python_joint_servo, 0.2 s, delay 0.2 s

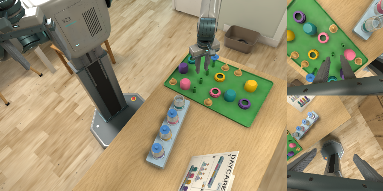R joints 135 49 -84 128 -42 100 -64, 338 -216 545, 0 0 -100, -50 -87 -1, 128. L joints 73 64 -83 117 79 -85 31, 509 360 149, 0 0 -100, -37 -93 0, 34. Torso joints 856. Base. Camera 946 -227 998, -51 26 -82, 63 76 -14
right.servo_j([2.349, 0.854, -1.469, 2.236, -0.735, 1.753, -1.125])
right.gripper.move(0.128)
left.servo_j([1.275, 1.115, -1.457, 2.047, 1.383, -1.491, 0.548])
left.gripper.move(0.034)
torso.move(0.856)
base.move(0.000, 0.000, 0.000)

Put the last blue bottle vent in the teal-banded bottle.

right.servo_j([2.348, 0.854, -1.470, 2.235, -0.736, 1.754, -1.125])
left.servo_j([1.216, 1.347, -1.441, 1.979, 1.408, -1.403, 0.258])
